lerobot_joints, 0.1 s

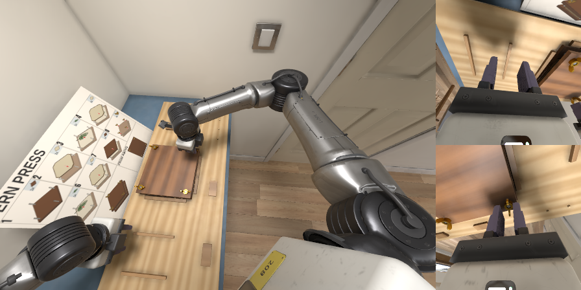R joints 81 38 -89 111 82 -89 37, 474 -136 101, 0 0 -100, 60 -80 0, 20. L joints 93 52 -102 135 84 -81 129, 363 193 113, 0 0 -100, 71 -71 0, 40. Torso joints 293. Base. Camera 209 -42 604, 36 -31 -88, -65 -76 0
{"right_j1.pos": 81.4, "right_j2.pos": 37.7, "right_j3.pos": -88.6, "right_j4.pos": 111.2, "right_j5.pos": 82.4, "right_j6.pos": -88.8, "right_j7.pos": 36.5, "right_grip.pos": 21, "left_j1.pos": 92.9, "left_j2.pos": 51.6, "left_j3.pos": -102.5, "left_j4.pos": 135.0, "left_j5.pos": 84.1, "left_j6.pos": -81.5, "left_j7.pos": 128.7, "left_grip.pos": 43, "t1.pos": 293.1, "forward.pos": 0.0, "left.pos": 0.0, "turn_left.pos": 0.0}

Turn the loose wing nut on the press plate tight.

{"right_j1.pos": 82.8, "right_j2.pos": 37.7, "right_j3.pos": -90.3, "right_j4.pos": 111.1, "right_j5.pos": 83.1, "right_j6.pos": -87.7, "right_j7.pos": 12.7, "right_grip.pos": 21, "left_j1.pos": 92.8, "left_j2.pos": 51.6, "left_j3.pos": -102.5, "left_j4.pos": 135.0, "left_j5.pos": 84.0, "left_j6.pos": -81.4, "left_j7.pos": 128.7, "left_grip.pos": 43, "t1.pos": 293.8, "forward.pos": 0.1, "left.pos": -0.1, "turn_left.pos": 0.0}
